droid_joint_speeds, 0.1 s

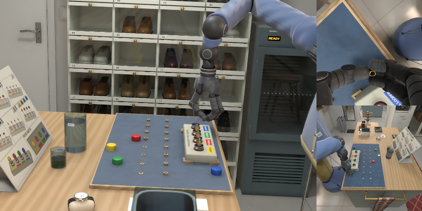R joints 124 63 -124 140 -77 7 23, 493 -347 49, 0 0 -100, -78 63 0, 0, tips 0 -12 158, 15 9 160, -15 10 160. Torso joints 637. Camera 564 1376 610, 6 -96 -29, -100 -8 4

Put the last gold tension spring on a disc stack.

[0.05, -0.43, 0.22, -0.09, 0.08, 0.27, 0.66, 1.00, 0.000, 0.000, 0.000, 0.000, 0.000, 0.000, 0.000, 0.000, 0.000, -0.002]
